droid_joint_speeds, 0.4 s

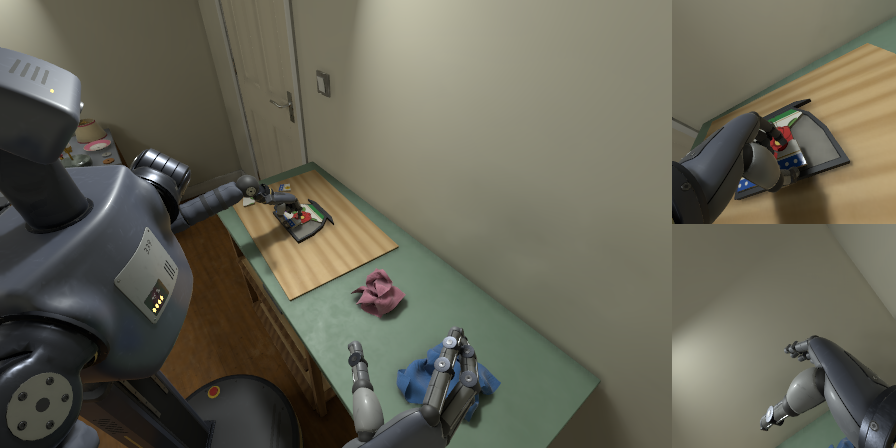R joints 17 28 14 126 -97 49 -135, 498 -192 1255, 23 97 -5, 89 -19 41, 96, tips 15 -12 123, 21 106 124, 4 106 125, -13 107 122, -28 104 102. L joints -37 21 47 117 41 -56 14, 291 545 840, 16 -8 -98, -79 -61 -8, 24, tips 16 -19 124, 15 -72 125, 6 -44 67, -10 -41 60, -21 -40 55. Torso joints 735. Camera 425 -370 1594, 2 76 -65, 100 -5 -3

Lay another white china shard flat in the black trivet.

[0.00, 0.00, 0.00, 0.00, 0.00, 0.00, 0.00, 0.00, 0.000, 0.000, 0.000, 0.000, 0.000, 0.000, 0.000, 0.000, 0.000, 0.000, 0.000, 0.000, 0.000, 0.000, 0.000, 0.02, 0.01, 0.00, 0.00, -0.03, -0.03, 0.03, 0.91, 0.000, 0.000, 0.000, 0.000, 0.000, 0.000, 0.000, 0.000, 0.003, 0.000, 0.000, 0.000, 0.000, 0.000, 0.000, 0.000]
